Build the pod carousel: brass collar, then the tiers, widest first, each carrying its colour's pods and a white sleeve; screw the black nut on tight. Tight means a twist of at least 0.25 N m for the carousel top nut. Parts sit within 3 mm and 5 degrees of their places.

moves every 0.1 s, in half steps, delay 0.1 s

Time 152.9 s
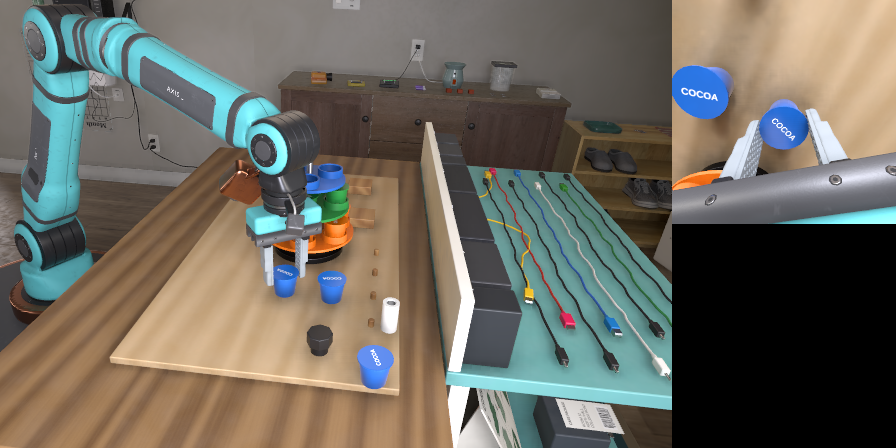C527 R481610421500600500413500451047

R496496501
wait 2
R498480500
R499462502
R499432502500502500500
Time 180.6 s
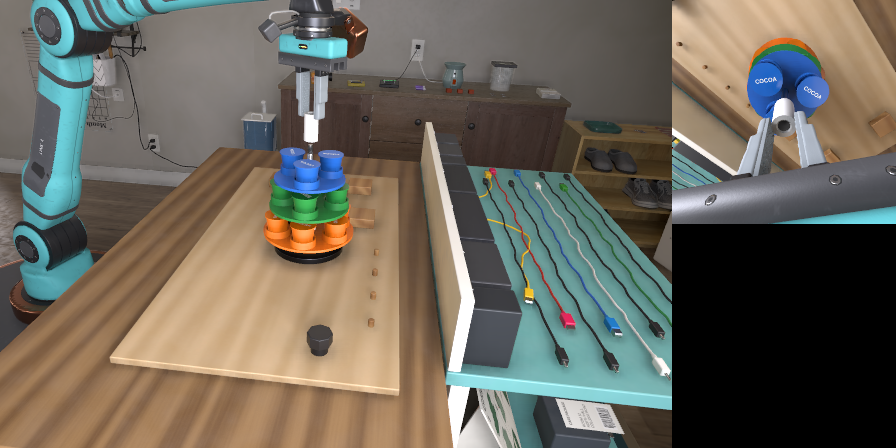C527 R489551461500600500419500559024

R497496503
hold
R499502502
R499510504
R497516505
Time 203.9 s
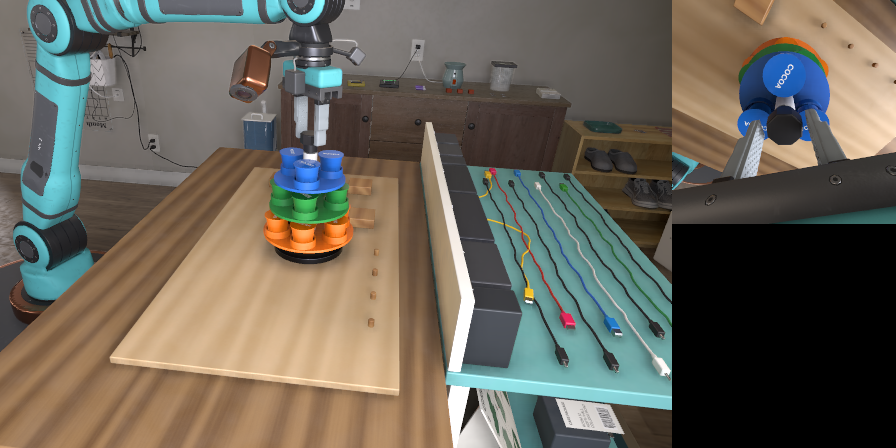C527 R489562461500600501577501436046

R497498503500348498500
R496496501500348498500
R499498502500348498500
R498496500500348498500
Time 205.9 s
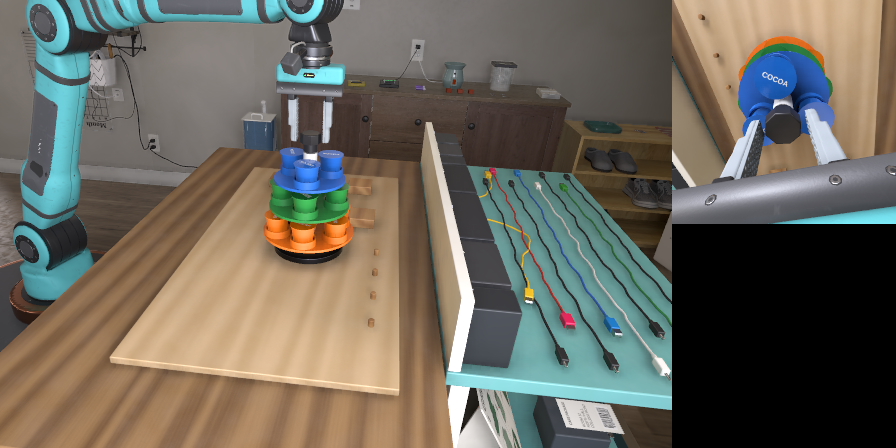C527 R489562461500600500401500489046

R499498502498348500500
R499498502498356500500
R499496502498392500500
hold
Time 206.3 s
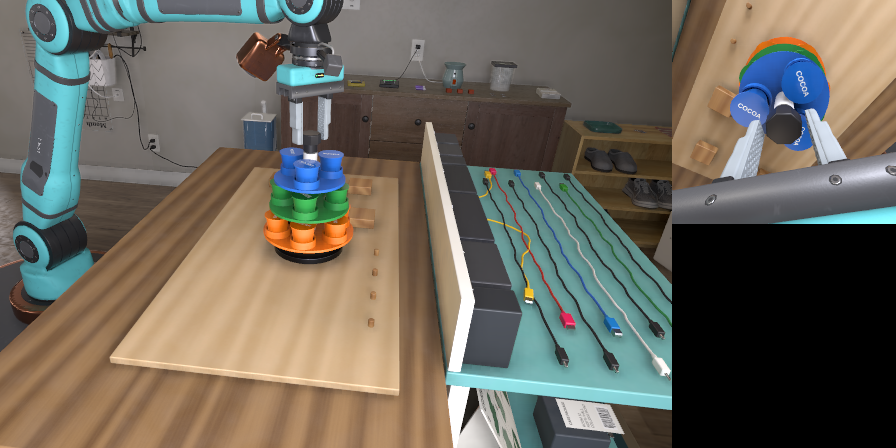C527 R489562461501600500434500425046

hold
hold
hold
hold
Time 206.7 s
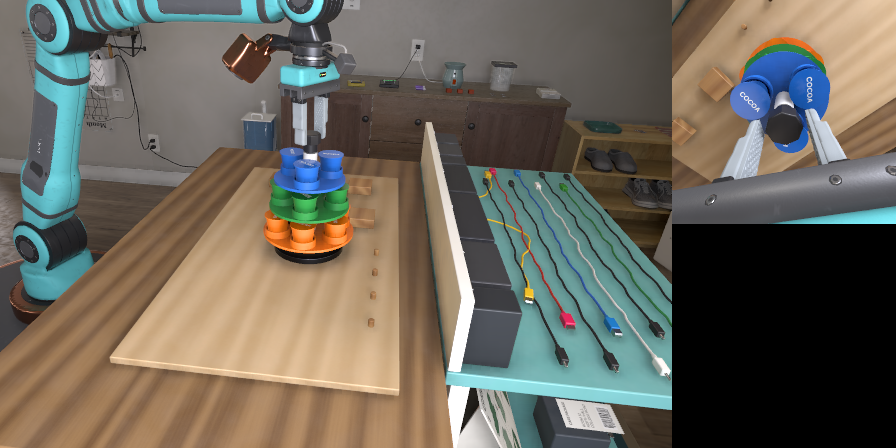C527 R489562461500600500444500417046

R499498502500500500497
R499498502500500500497
R499498502500500500497
hold
R497496503500500500497
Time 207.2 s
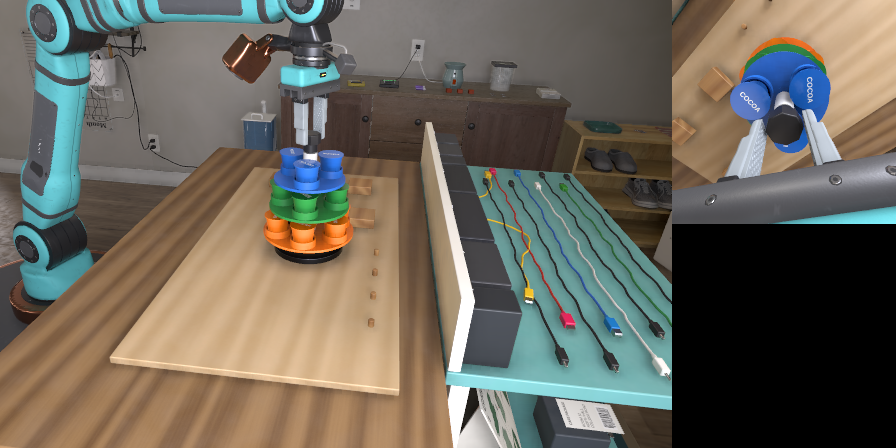C527 R489562461500600500444500417040

hold
R497496503500500500497
hold
R499496502500500500497
hold
R499496502500506500497
R499496502500544500497
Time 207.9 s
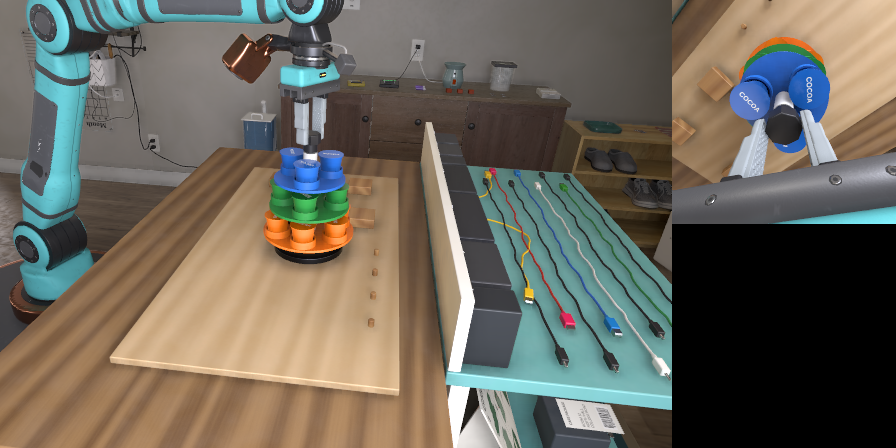C527 R489562461500600500444500417036

R499496502500586500497
R499498502500624500497
R499498502500642500497
R497498503500648500497
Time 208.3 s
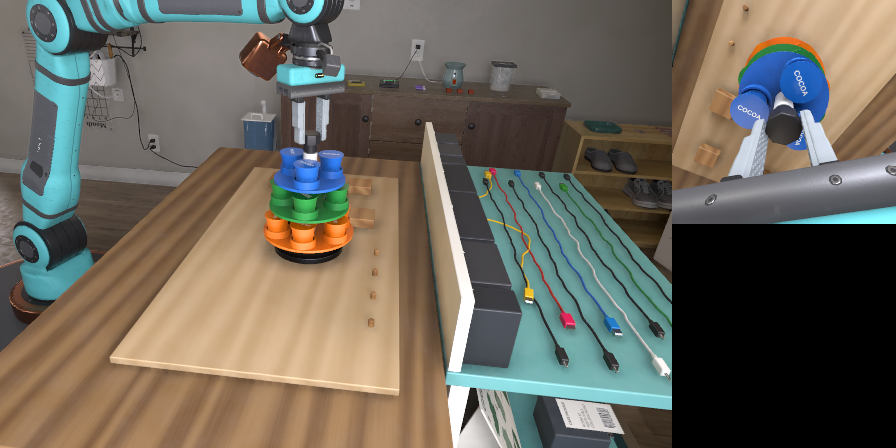C527 R489563461500600500411500455036

R497498503500650500497
R497498503500652500497
R497498503500652500500
R497498503500652500500
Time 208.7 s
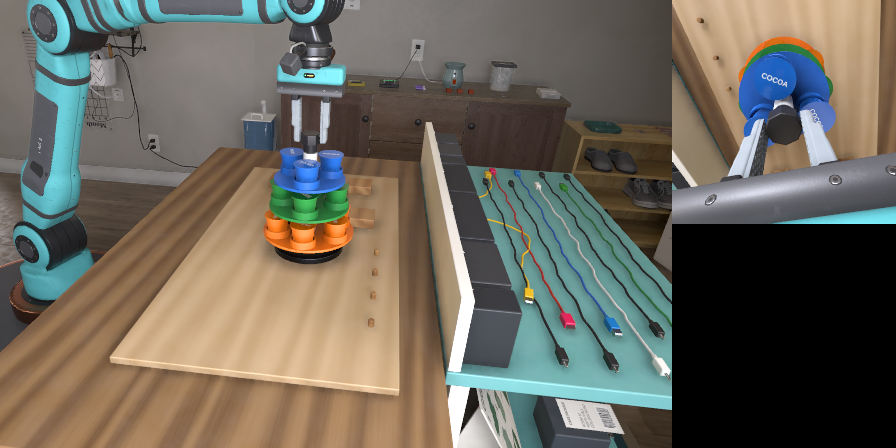C527 R489563461500600500405500531036

R497498503500652500500
R497498503500652500500
R497498503500652500500
R497498503500652500500
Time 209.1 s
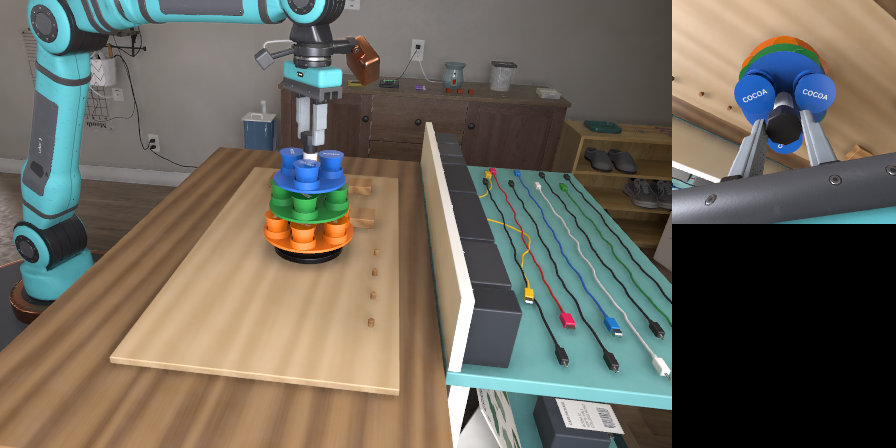C527 R489563461500600500455500589036

R497498503500652500500
R497498503500652500500
R497498503500652500500
R495498503500650500500
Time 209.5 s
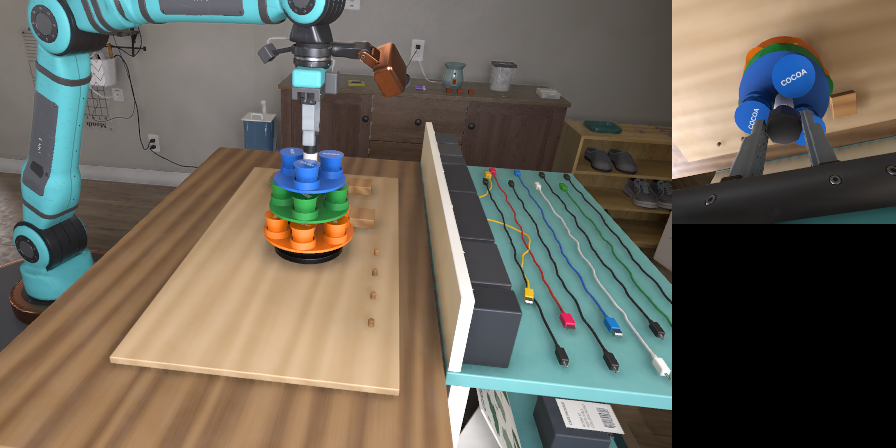C527 R489563461500600500532500595036

R495498505500650500500
R497498505500650500497
R497498505500652500500
R497498505500652500500
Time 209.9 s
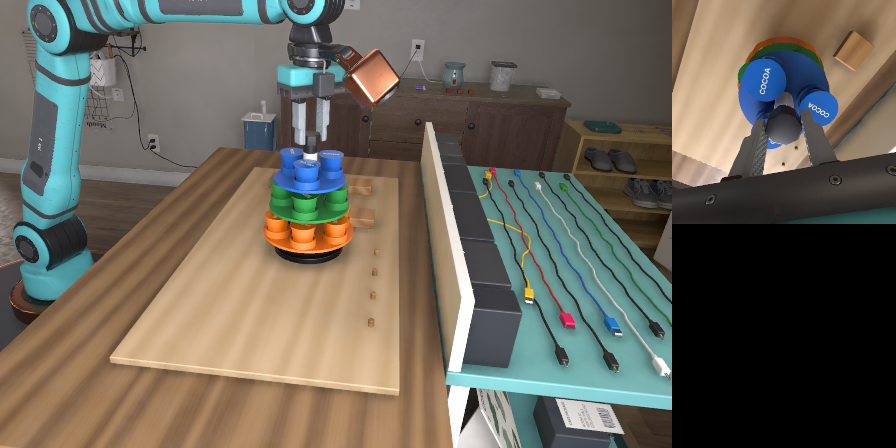C527 R489563461500600500589500545036

R497498505500652500500
R497498505500652500497
R497498505500652500500
R497498505500652500500
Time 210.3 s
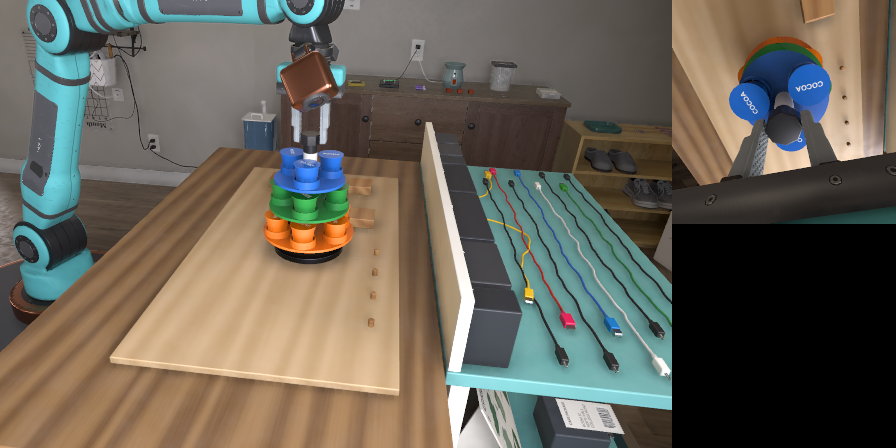C527 R489563461500600500595500468036

R497498505500652500500
R497498505500652500500
R497498505500652500500
R499498504500652500500
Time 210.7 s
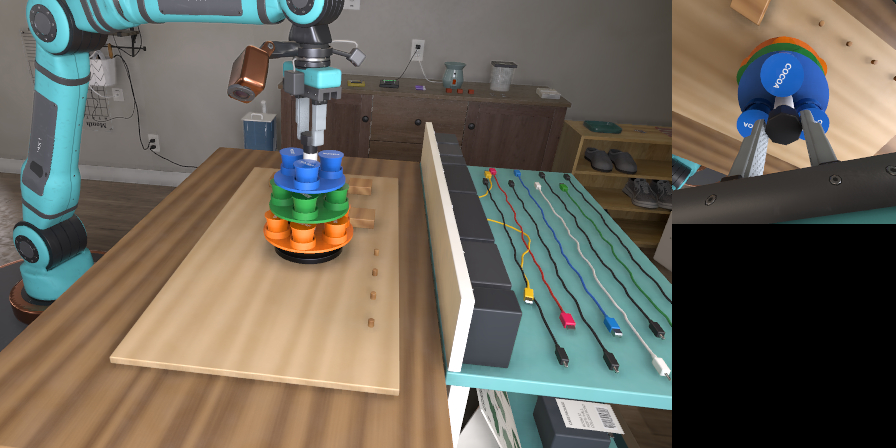C527 R489563461500600500544500410036

R499498504500644500500
R499498504500608500500
hold
hold
